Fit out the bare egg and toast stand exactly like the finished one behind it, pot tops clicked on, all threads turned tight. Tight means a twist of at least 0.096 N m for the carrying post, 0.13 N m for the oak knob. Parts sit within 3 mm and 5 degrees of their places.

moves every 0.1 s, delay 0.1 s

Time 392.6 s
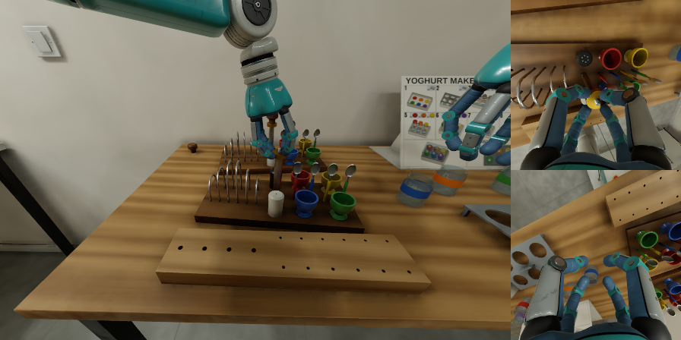C529 R577524304500600500466500594034t500477623i524500623m500524623r477500623e632453261 L512536331529596497575480563023t500517621i520500623m500480623r482500622e434474298 E500530

Lt500509501i508500500m500491500r491500501
L500499499t500510502i508500501r492500501
Lr493500501
Lt500505501
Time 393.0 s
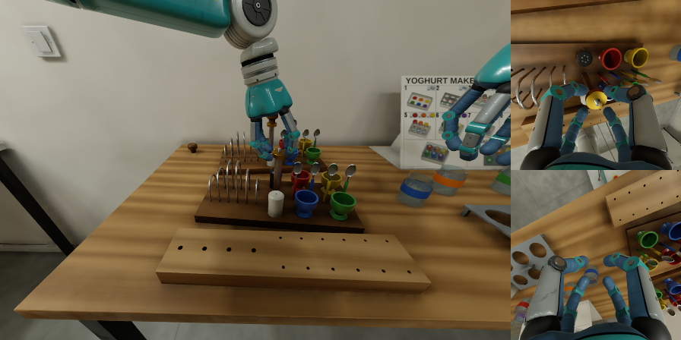C529 R577524304500600500466500594034t500477623i524500623m500524623r477500623e632453261 L512536331528596497575480563040t500526623i527500623m500473622r474500623e434474298 E500530

hold
Li501500500m500499501
Lr499500500
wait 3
L500493499
L500487499
L498482499
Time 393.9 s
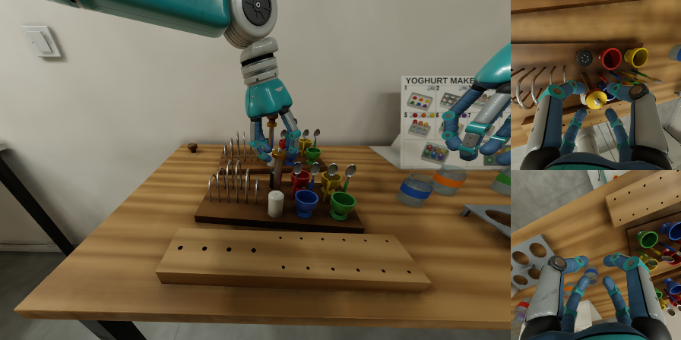C529 R577524304500600500466500594034t500477623i524500623m500524623r477500623e632453261 L512535331528596497575480563045t500529623i529500623m500471623r471500623e434473298 E500530

L495480497
L484481493500499501500
L472485489500498503500
L462488486500497504500
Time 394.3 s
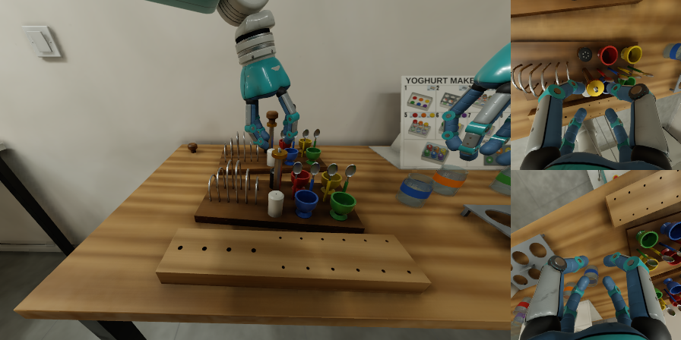C529 R577524304500600500466500594034t500477623i524500623m500524623r477500623e632453261 L509528330528596497575480563045t500529623i529500623m500471623r471500623e430469298 E500530

L456490484499497504500
L453492482499497504500e457486491
L452494482499497504500
L453494482499497504500
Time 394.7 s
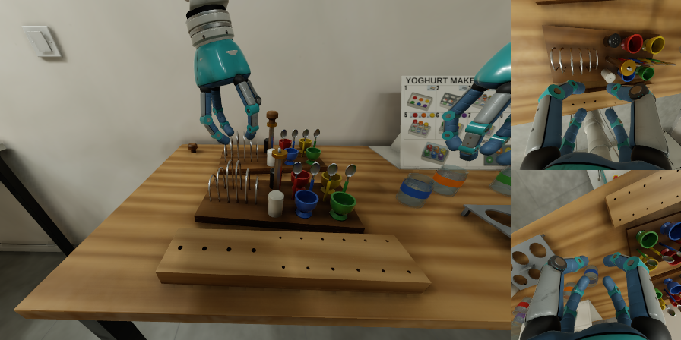C529 R577524304500600500466500594034t500477623i524500623m500524623r477500623e632453261 L491524324523597498573484566045t500529623i529500623m500471623r471500623e412463296 E500530

L453496482499498505500
L453496482499498505500
L453495482499497504500
L452495481500497504500
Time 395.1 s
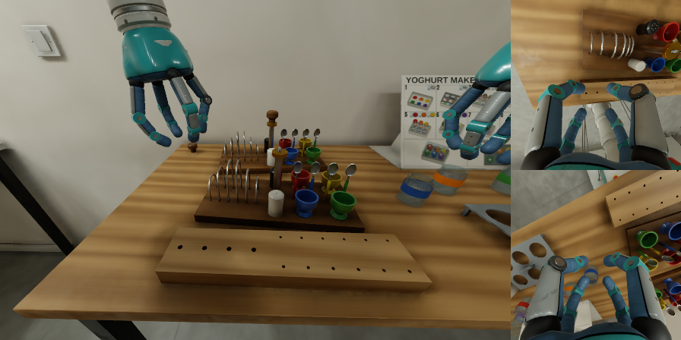C529 R577524304500600500466500594034t500477623i524500623m500524623r477500623e632453261 L470522316516599498571490569045t500529623i529500623m500471623r471500623e395459289 E500530

L453495481500497504500
L453496482499497504500
L453495483499497504500e470491470
L453495482500497505500e471490467
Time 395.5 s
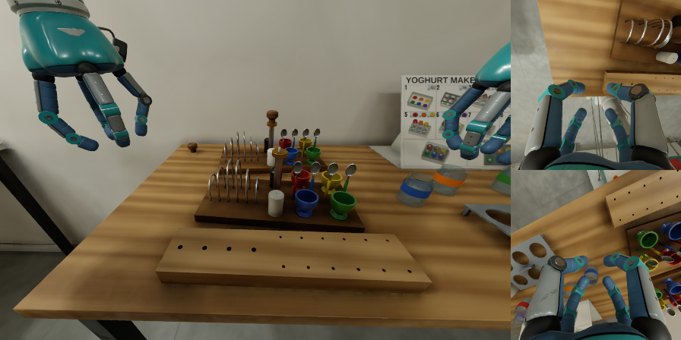C529 R577524304500600500466500594034t500477623i524500623m500524623r477500623e632453261 L449521309511599499569494573045t500529623i529500623m500471623r471500623e379456278 E500530

L455495482500497504500e474491466
L458496483499497504500
L464496486499498503500
L475497490500499502500
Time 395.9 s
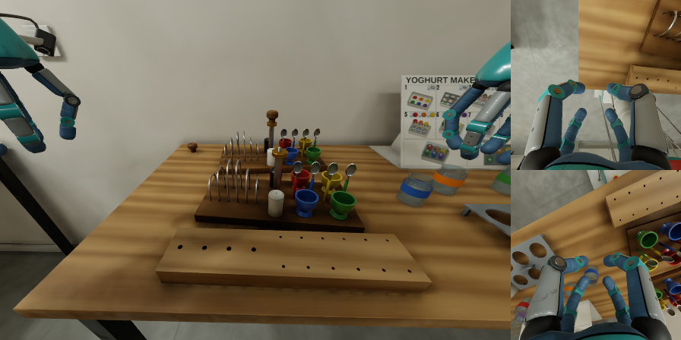C529 R577524304500600500466500594034t500477623i524500623m500524623r477500623e632453261 L429519302505600499565498576045t500529623i529500623m500471623r471500623e367452263 E500530

L485498494500499502500
L493498497
hold
hold
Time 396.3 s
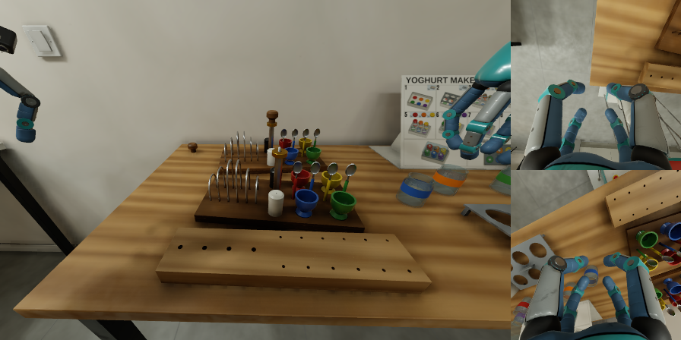C529 R577524304500600500466500594034t500477623i524500623m500524623r477500623e632453261 L421519299502600499564500577045t500529623i529500623m500471623r471500623e363451257 E500530

hold
hold
hold
L500499500
hold
L500499500
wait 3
B500500496
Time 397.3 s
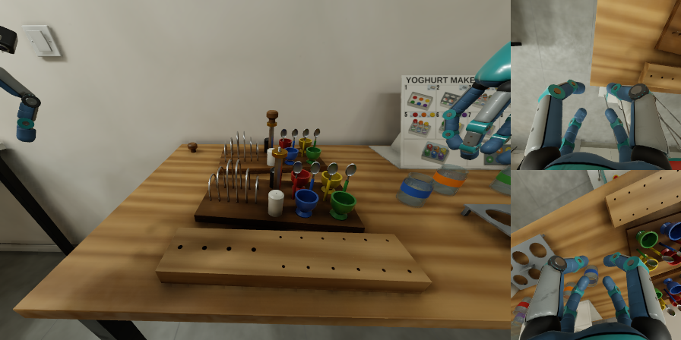C529 R577524304500600500466500594034t500477623i524500623m500524623r477500623e632453261 L421519300502600499564500577045t500529623i529500623m500471623r471500623e363451257 E500530

B501500490
B502500482
B502499473
R501498498 L501498499 B503499466
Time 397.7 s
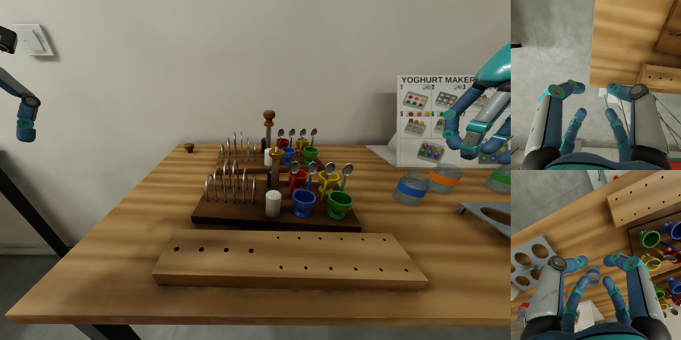C529 R577524304500600500466500594034t500477623i524500623m500524623r477500623e632453260 L421519300502600498564500577045t500529623i529500623m500471623r471500623e363451256 E500530

B504497462
B504497456
B505495449
B505494445
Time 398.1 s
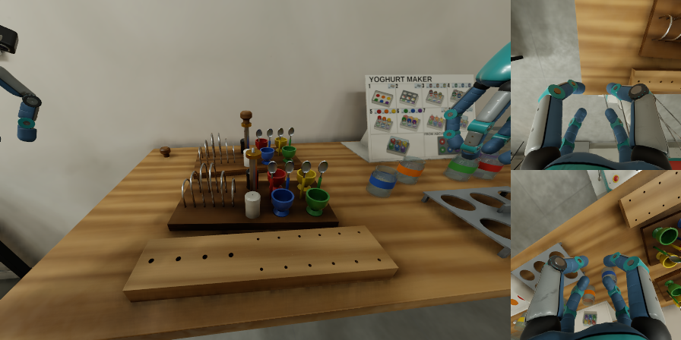C529 R577524304501600500466500594034t500477623i524500623m500524623r477500623e633453258 L421519300502600499564500577045t500529623i529500623m500471623r471500623e364451261 E500530

R501500500 L501499501 B506492444
B506490439
L501499500 B507488436
B508486433
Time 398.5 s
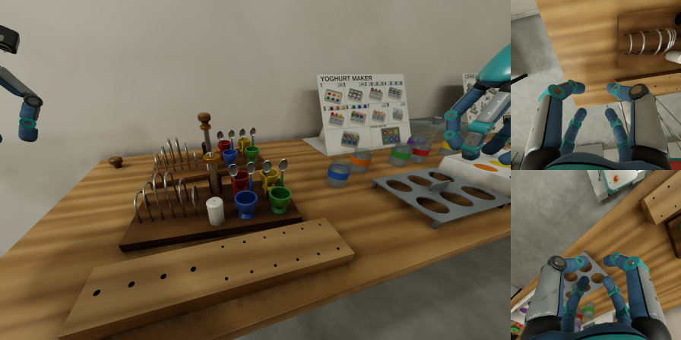C529 R578524304500600500466500594034t500477623i524500623m500524623r477500623e632453260 L421519300502600499564500577045t500529623i529500623m500471623r471500623e364451257 E500530

B509483431
B509481429
R501498499 B511479428
B512477431
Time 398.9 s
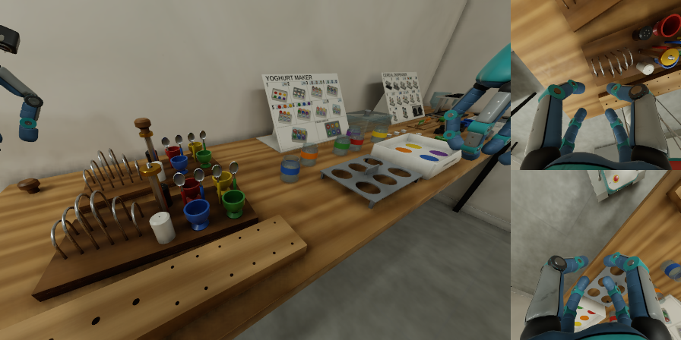C529 R578524304500600500466500594034t500477623i524500623m500524623r477500623e632453260 L421519300502600499564500577045t500529623i529500623m500471623r471500623e364451257 E500530

B512475434
B511472436
B511470438
B511467440
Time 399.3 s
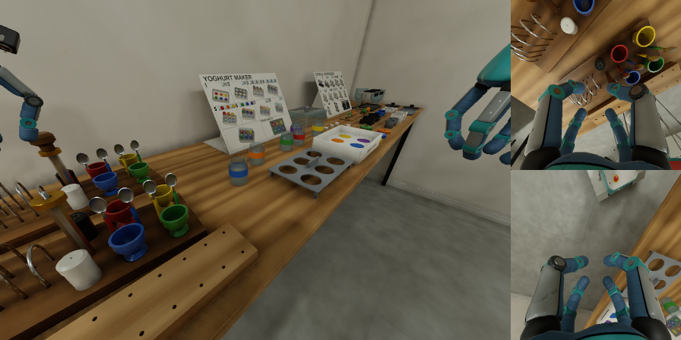C529 R578524304500600500466500594034t500477623i524500623m500524623r477500623e632453260 L421519300502600499564500577045t500529623i529500623m500471623r471500623e364451257 E500530

L501499500 B511465441
B510463443
B509461447
B508458451
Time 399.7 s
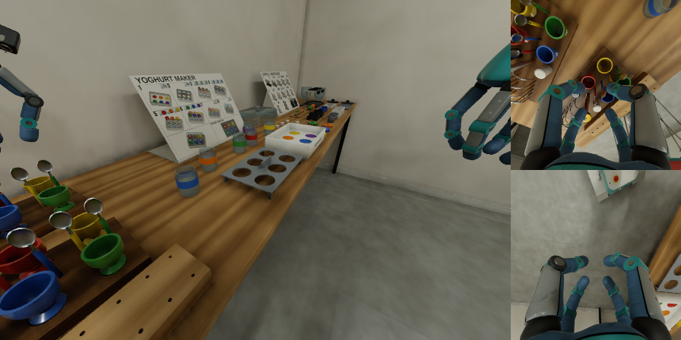C529 R578524303500600500466500594034t500477623i524500623m500524623r477500623e632453260 L422519300502600498564500577045t500529623i529500623m500471623r471500623e364451257 E500530

B507456456
B506454461
B505452465
R500499500 B504451471
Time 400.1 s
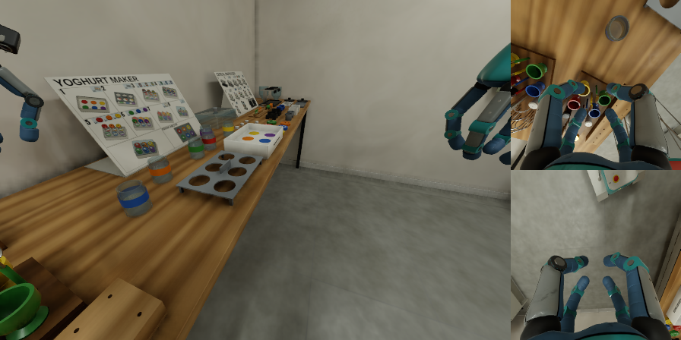C529 R578524303500600500466500594034t500477623i524500623m500524623r477500623e632453260 L422519300502600498564500577045t500529623i529500623m500471623r471500623e364451257 E500530

B504449478
L500499499 B503447484
B501446490
B500445497
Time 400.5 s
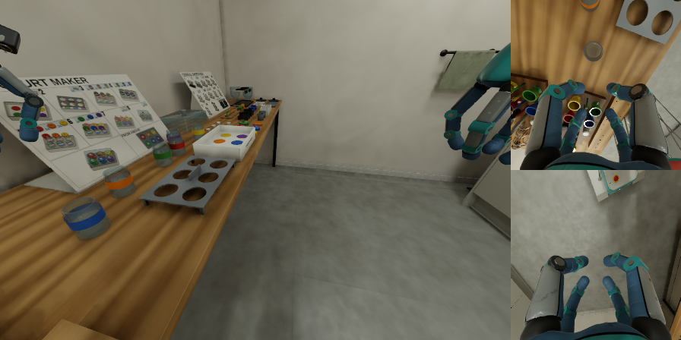C529 R578524304500600500466500594034t500477623i524500623m500524623r477500623e632453260 L422519300502600498564500577045t500529623i529500623m500471623r471500623e364451257 E500530

L499498498 B499444505
B497443512
R499498499 B495442516
B491444511
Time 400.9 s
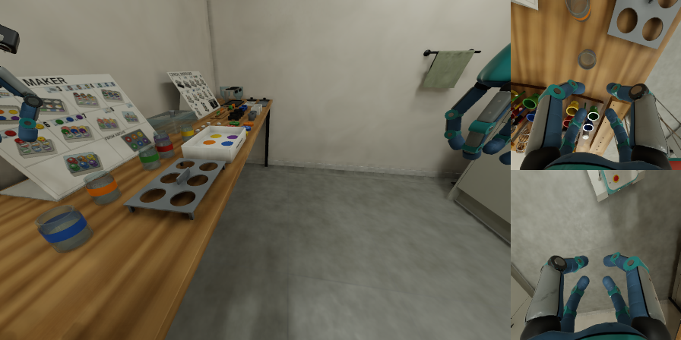C529 R578524304500600500466500594034t500477623i524500623m500524623r477500623e632453260 L422518300502600498564500577045t500529623i529500623m500471623r471500623e363451257 E500530

B487446506
B484447513
B481448525
B477450535
